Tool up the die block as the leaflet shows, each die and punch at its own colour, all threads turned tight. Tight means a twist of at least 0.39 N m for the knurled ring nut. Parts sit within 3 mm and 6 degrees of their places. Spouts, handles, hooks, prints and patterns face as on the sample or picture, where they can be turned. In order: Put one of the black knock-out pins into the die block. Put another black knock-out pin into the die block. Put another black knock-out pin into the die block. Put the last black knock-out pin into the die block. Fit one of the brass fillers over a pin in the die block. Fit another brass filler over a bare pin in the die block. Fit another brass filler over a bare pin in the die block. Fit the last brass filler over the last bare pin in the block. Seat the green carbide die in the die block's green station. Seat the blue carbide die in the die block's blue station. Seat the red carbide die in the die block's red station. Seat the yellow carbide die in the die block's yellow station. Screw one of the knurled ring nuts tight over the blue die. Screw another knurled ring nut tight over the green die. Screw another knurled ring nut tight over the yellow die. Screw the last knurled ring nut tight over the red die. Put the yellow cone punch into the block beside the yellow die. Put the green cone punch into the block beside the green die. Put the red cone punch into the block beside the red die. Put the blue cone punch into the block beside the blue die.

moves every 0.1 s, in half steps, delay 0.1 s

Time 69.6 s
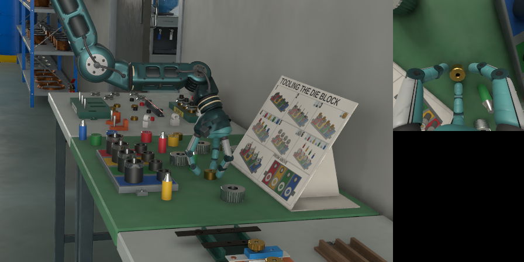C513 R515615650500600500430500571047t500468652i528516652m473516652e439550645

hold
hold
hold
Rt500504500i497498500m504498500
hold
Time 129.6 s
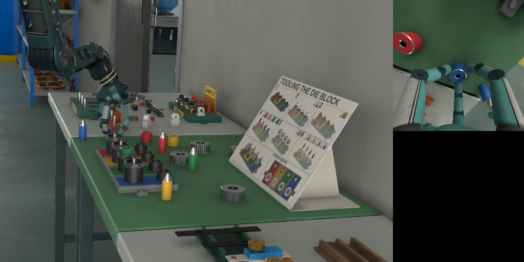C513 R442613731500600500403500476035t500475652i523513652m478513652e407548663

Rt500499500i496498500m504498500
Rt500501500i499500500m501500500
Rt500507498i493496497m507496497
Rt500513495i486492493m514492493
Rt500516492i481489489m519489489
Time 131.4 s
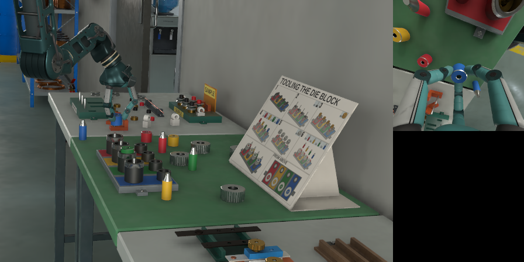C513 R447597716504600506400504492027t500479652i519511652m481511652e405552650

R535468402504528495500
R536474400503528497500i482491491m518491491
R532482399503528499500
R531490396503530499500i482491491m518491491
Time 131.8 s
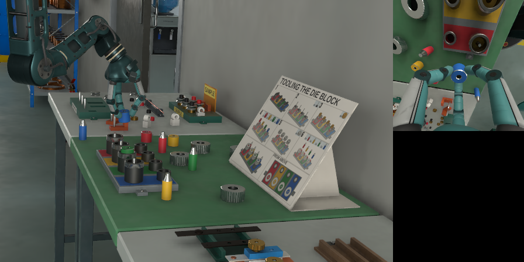C513 R455590695508599509401507513027t500479652i519511652m481511652e401553638

R529494396500530500500i482491491m518491491
R527496395500532500500t500514493i481491491m518491491
R525496395497532501500i481491491m518491491
R523496394497534503500i481491491m518491491
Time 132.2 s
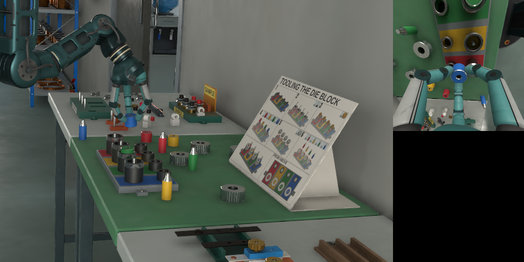C513 R461588674509599509406506534027t500479652i519511652m481511652e395553630

R521496393496534505500i481491491m518491491
R517498392496534507500i481491491m519491491
R515498394496534507500i481491490m519491490
R515500394493536508500i481491490m519491490
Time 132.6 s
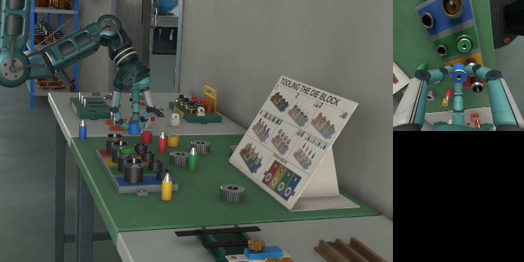C513 R465588651507600506417503556027t500479652i519511652m481511652e390553630

R515504394493536508500i481491490m519491490
R514508397495534509500i481491490m519491490
R510510423496526507500i481491490m519492490
R506512454496516505500i481491490m519492490
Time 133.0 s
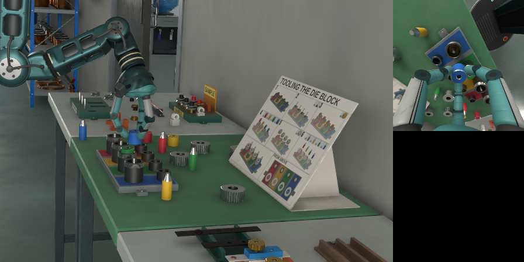C513 R467589629502600502434500575027t500479652i519511652m481511652e393553634

R503516478i481492490m519492490
R501518492498502499500i481492491m519492491
R498512499498502499500i481492491m519492491
Ri481492491m519492491
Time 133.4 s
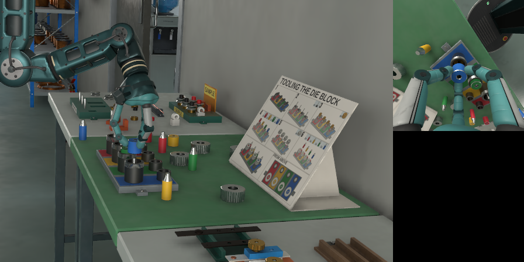C513 R468592622500600500440500580027t500479652i519511652m481511652e394553635

R502498501i481492490m519492490
Ri481492490m519492490
Ri481492490m519492490
Ri481492491m519492491
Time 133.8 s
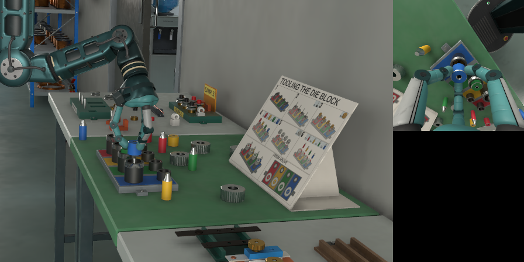C513 R468593622500600500440500580027t500479652i519511652m481511652e394553634

R500502500i481492491m519492491
R500506500i481492491m519492491
R500510500i481492490m519492490
R500510500i481492490m519492490
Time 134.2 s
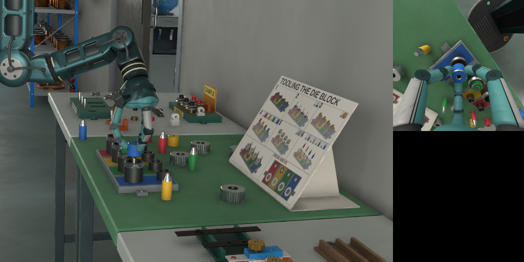C513 R468594622500600500440500580027t500479652i519511652m481511652e394553634

R499510502i481492490m519492490
R499510502i481492491m519492491
R500510500i481492491m519493491
R500510500i481493491m519493491
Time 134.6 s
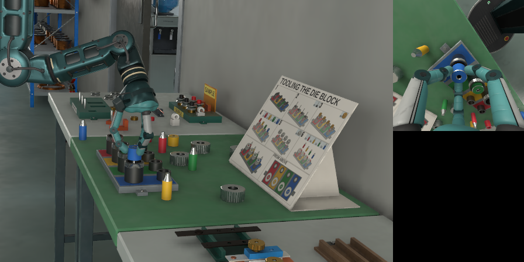C513 R468596622500600500440500580027t500479652i519511652m481511652e393553634

R500510500i480493490m519493490
R500510500i480493490m519493490
R500510500i480493491m519493491
R500510500i480493491m519493491
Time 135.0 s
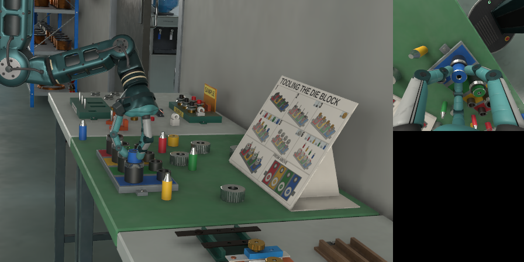C513 R468599622500600500440500580027t500479652i519511652m481511652e393553634

R500510500i480493491m519493491
R500508500i480493490m519493491
Ri480493490m519493491
Ri480493491m519493491
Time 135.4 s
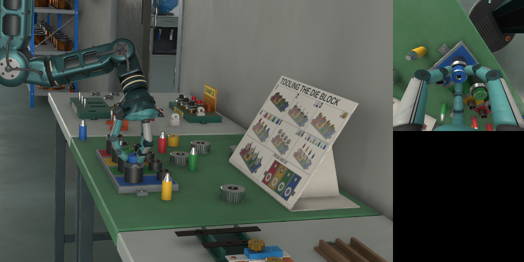C513 R468601622500600500440500580027t500479652i519511652m481511652e393553634

Ri480493491m519493491
Rt500513494i482493492m517494492
Rt500506498i492497497m508497497
Rt500499500i500500501m500500501
Ri501501500m499500500
Rt500499500i501501500m499501500
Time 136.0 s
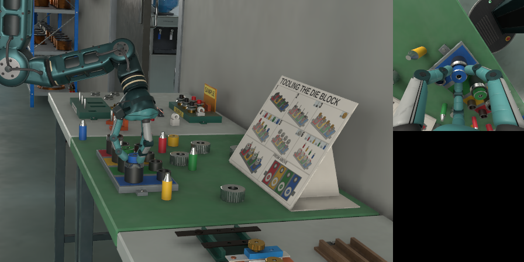C513 R468601622500600500440500580029t500477652i520512653m480512653e393553634

Rt500499499i502501499m499501499
Rt500497499i503502499m497502499
Rt500492500i506503500m494503500
hold
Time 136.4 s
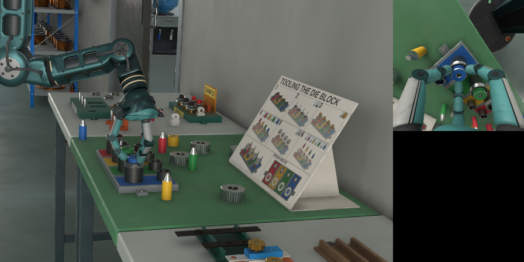C513 R468601622500600500440500580035t500475652i523513652m477513652e393553634

hold
hold
R500498500
hold
R499486502
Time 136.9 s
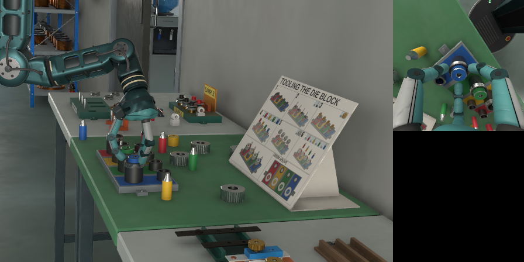C513 R468600622500600500440500580045t500469652i527515652m473515652e393553634

R501474504500498500500
R503468518500494500500
R504474535500490500500
R505480563500482500500
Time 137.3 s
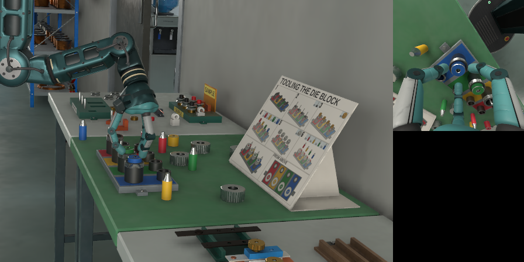C513 R468596624500600500439500579045t500469652i527515652m473515652e393553634

R508486588500474500500
R509492605500470500500
R507496611501470503500
R504500613501470503500
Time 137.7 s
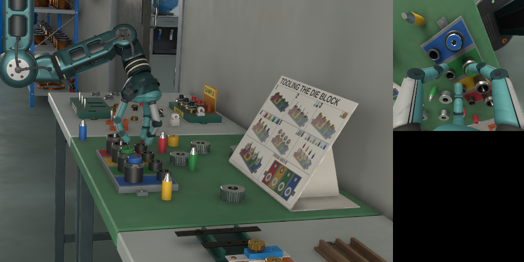C513 R470593641500600499426501568045t500469652i527515652m473515652e396553634

R504502613502470501500
R502504612502472501500
R502504612504472501500
R500504611502470501500
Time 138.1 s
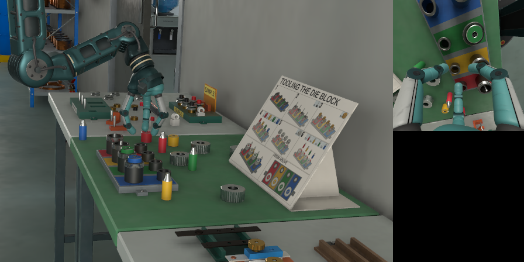C513 R471593664500600499414500551045t500469652i527515652m473515652e403553637

R500502611502470501500
R498502613502472501500
R499502611502472501500
R497504610502472501500
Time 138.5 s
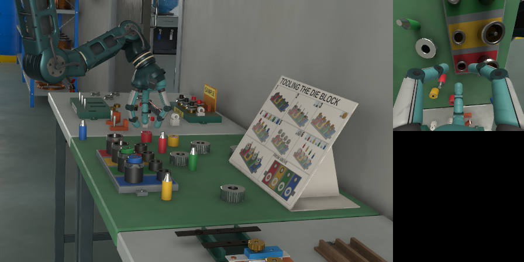C513 R470594688500600499405500531045t500469652i527515652m473515652e410552647

R497504610502472501500
R496506612500472500500
R494510611501472498500
R493522607503472499500
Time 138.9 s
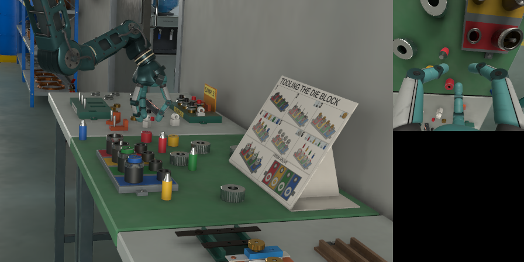C513 R470595711499600499401499511045t500469652i527515652m473515652e416548660

R491534600502472501500
R491540581502476501500
R493538555503484499500
R496526526503492499500
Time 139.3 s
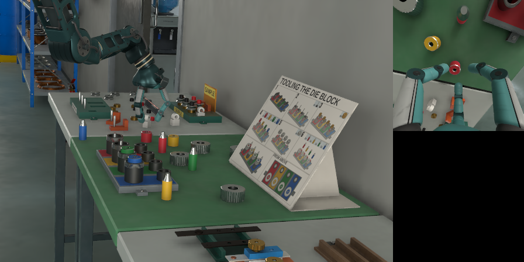C513 R468601732500600499400500492045t500469652i527515652m473515652e420542673

R499510508
hold
R501498498502500501500
hold
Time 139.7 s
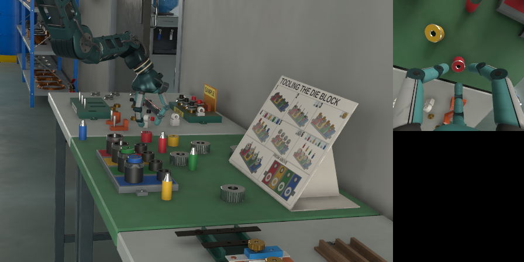C513 R468604735500600499401500488045t500469652i527515652m473515652e420541675

hold
R501510498
R501522496
R501536496
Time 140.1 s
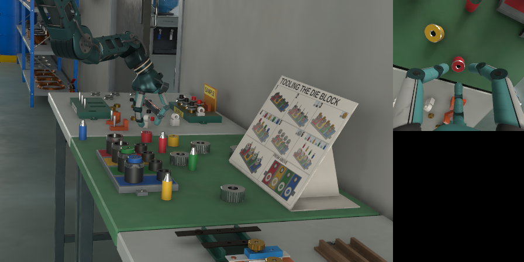C513 R468605735500600500401500488045t500469652i527515652m473515652e420541675

R501542498
R500534500
R502520501
hold
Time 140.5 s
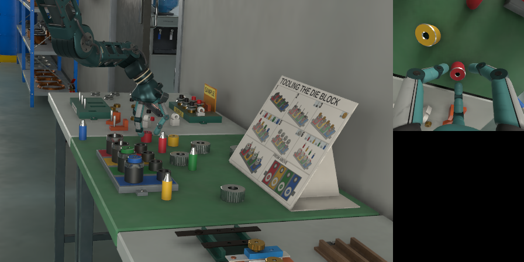C513 R468612735500600500401500488045t500469652i527515652m473515652e421540675

hold
hold
Rt500505500i496498500m504498500
hold
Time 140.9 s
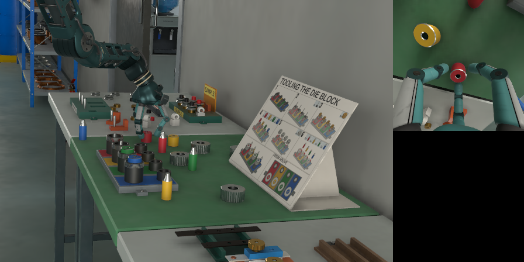C513 R468613735500600500401500488045t500469652i527515652m473515652e421540676

Rt500505500i496498500m504498500
Rt500505500i496498500m504498500
Rt500504500i496498500m504498500
Rt500499500i496498500m504498500
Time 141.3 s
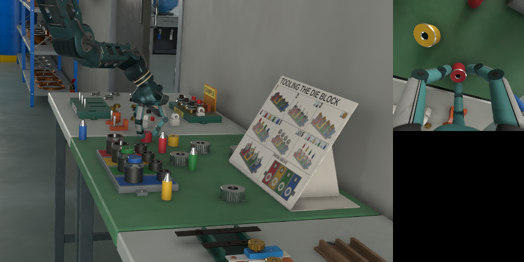C513 R468613735500600500401500488033t500476652i522513652m478513652e421540676

Rt500498500i496498500m504498500
Rt500504499i496498498m504498498
Rt500511496i489494494m511494494
Rt500516493i483490490m517490490
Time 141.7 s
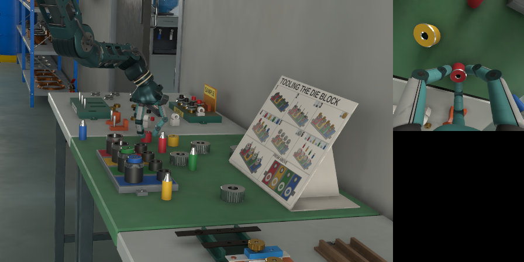C513 R468613735500600500401500488030t500476652i520511652m480511652e421540676

R500500500t500513495i485491492m515491492
Rt500509496i488493494m512493494
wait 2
R500478500
R498454493
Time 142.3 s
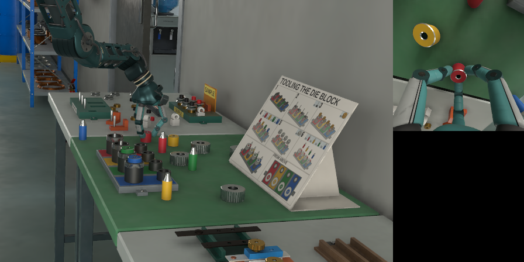C513 R468614735500600500401500488028t500478652i519511651m481511651e421540676

R491436470500504500500
R483430442500506500500t500511496i487493494m513493494
R475436421500506500500t500512495i485492493m515492493
R471446407500506500500t500514494i483491491m517491491
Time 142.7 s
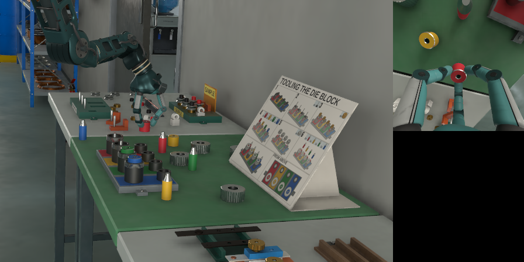C513 R466602729500600500400500490028t500478652i519511651m481511652e417544668

R469458400500506500500i482491491m518491491
R469462400500506500500i482491491m518491491
R467466399499506502500i482491491m518491491
R465472399497508501500
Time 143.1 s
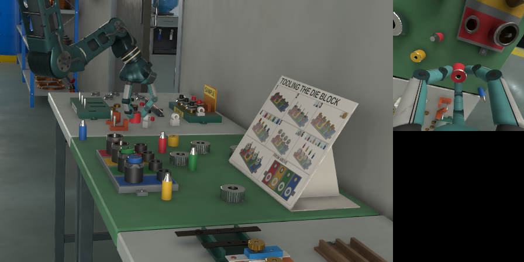C513 R460592709501600501400501494027t500478652i519511651m481511651e410551652

R461484397497508501500
R462494402497508501500t500514494i482491491m518491491
R473504426i482491491m518491491
R484510459i482491491m518491491
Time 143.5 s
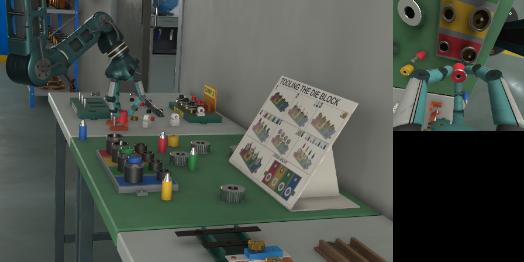C513 R452589688500600501400500500027t500478652i519511651m481511651e400553636

R493516483498502499500i482491491m518491491
R498520493i482491491m518492491
Ri482491491m518492491
R500504500i482492491m518492491
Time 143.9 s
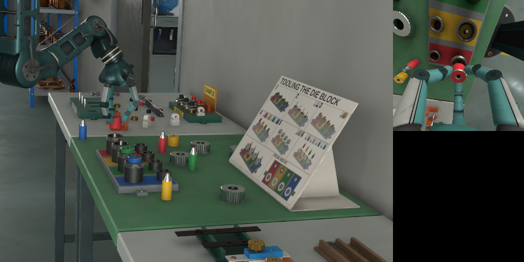C513 R450592682500600500400500501027t500478652i519511651m481511651e396553630

Ri482492491m518492491
Ri482492491m518492491
Ri482492491m518492491
R500504500i482492491m518492491
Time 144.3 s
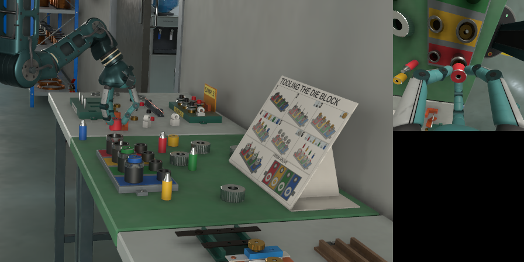C513 R450593682500600500400500501027t500478652i519511651m481511651e396553630

R500508500i482492491m518492491
R500510500i482492491m518492491
R500510500i482492491m518492491
R500510500i482492491m518492491
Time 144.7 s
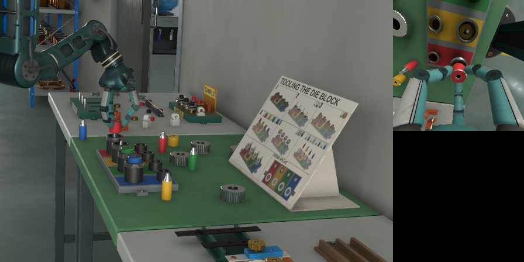C513 R450594682500600500400500501027t500478652i519511651m481511651e396553630

R500510500i482492491m518492491
R500510500i482492491m518493491
R500510500i482492491m518493491
R500510500i482493491m518493491
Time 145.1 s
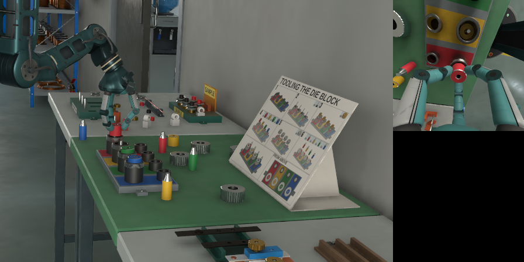C513 R450597682500600500400500501027t500478652i519511651m481511651e396553629

R498512499i482493491m518493491
R498512499i482493491m518493491
R500510500i481493491m518493491
R500510500i481493491m518493491
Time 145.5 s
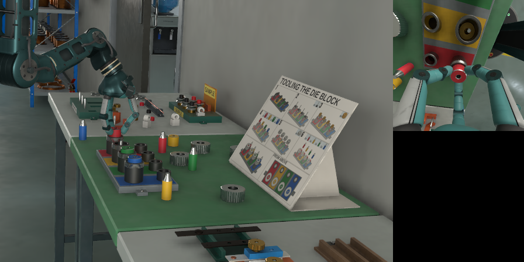C513 R449600682500600500400500501027t500478652i519511651m481511651e396553629

Rt500515493i481493491m518493491
Ri481493491m519493491
Ri481493491m518493491
Ri481493491m518493491
R500500500t500512495i484494493m516494493
Rt500505498i493497498m507498498
Rt500499500i501500500m499500500
Rt500499500
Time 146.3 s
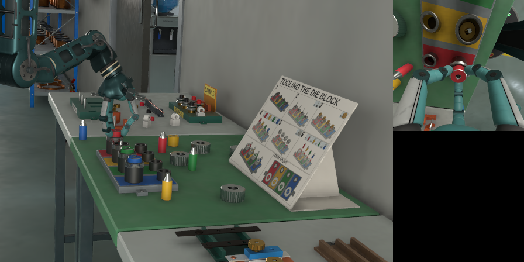C513 R449601682500600500400500501028t500477652i519511652m481511652e395553628

R500500500t500499500i501501500m499501500
Rt500498500i501501500m498501500
Rt500496500i503502500m496502500
Rt500494500i505503500m494503500
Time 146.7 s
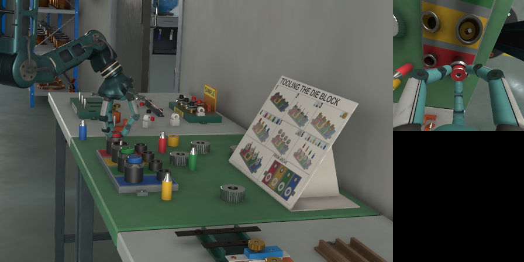C513 R449601682500600500400500501033t500475652i522512652m479512652e395553628

Ri505503500
Rt500497500
hold
hold
R500496500
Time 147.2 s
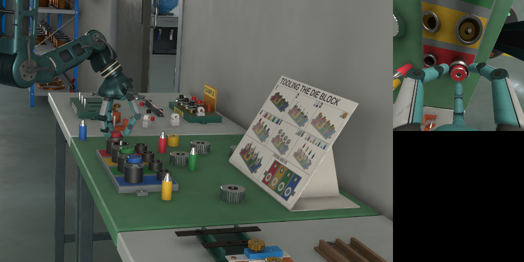C513 R449601682500600500400500501045t500469652i527516652m474515652e395553628

R502484501
R503472503
R511470512
R521474526m499500500
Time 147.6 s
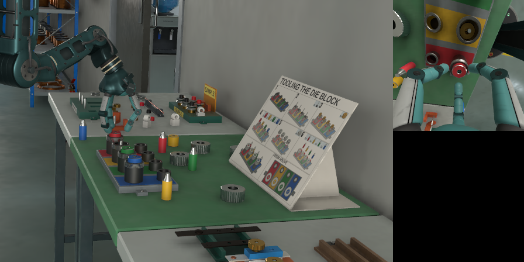C513 R450597683500600500400500501045t500469652i527516652m474515652e396553629

R539482548
R557488571
R568496582
R570502585
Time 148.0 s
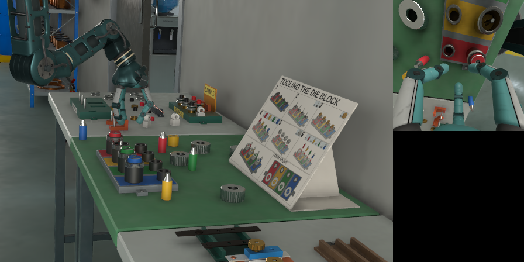C513 R459593694500600500400500501046t500469652i527516652m473516652e403553640

R570508583
R571510581
R570514579
R570518579
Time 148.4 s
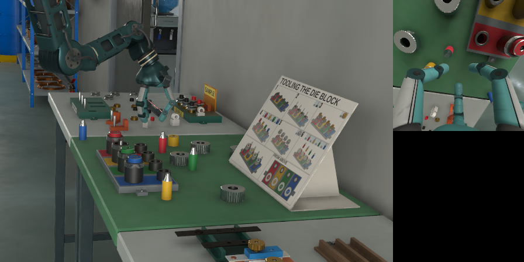C513 R474595711499600499400499501046t500469652i527516652m473516652e416549657

R564524575
R558530569
R541532549
R525530527
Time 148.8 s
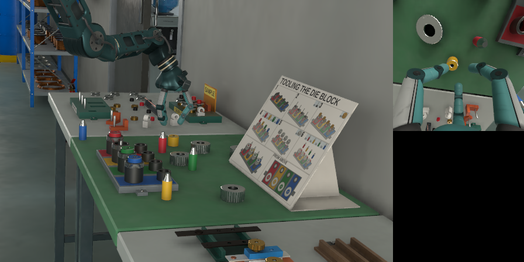C513 R487601726499600499400499501046t500469652i527516652m473516652e429539673

R510522509
hold
R500502500
hold
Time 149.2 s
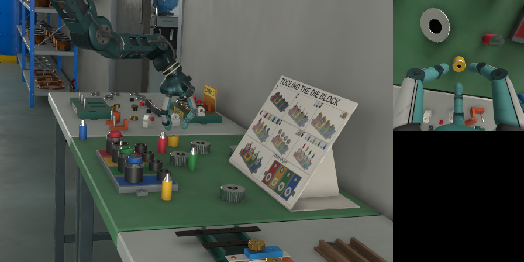C513 R489604729500600500400500501046t500469652i527516652m473516652e432534677

hold
R499510497
R498522493
R498536493
R500542494
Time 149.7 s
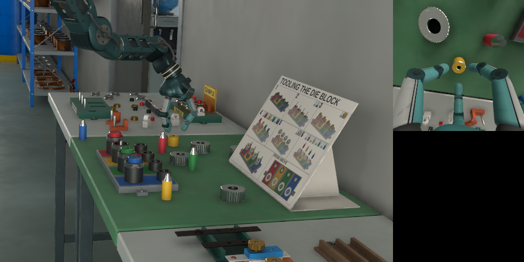C513 R489606728500600500400500501046t500469652i527516652m473516652e432535677

R501534498
R500520500
hold
hold
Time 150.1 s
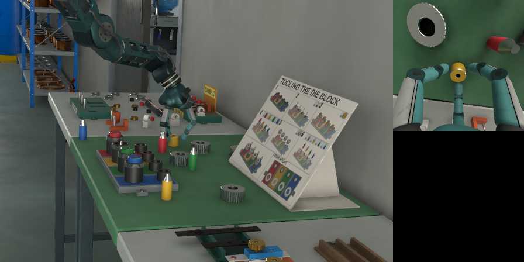C513 R489613727500600500400500501046t500469652i527516652m473516652e433533679

hold
hold
Rt500502500i498499500m501499500
Rt500504500i496498500m503498500
Rt500504500
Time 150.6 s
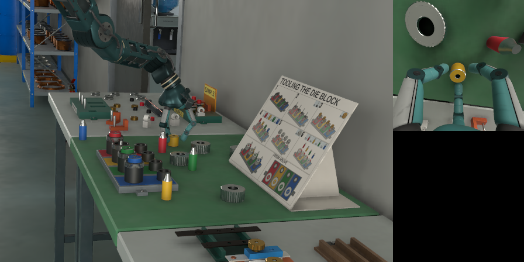C513 R489613728500600500400500501045t500469652i527515652m473516652e433533679

Rt500504500i496498500m503498500
Rt500504500i496498500m503498500
Rt500504500i496498500m503498500
Rt500499500i496498500m503498500
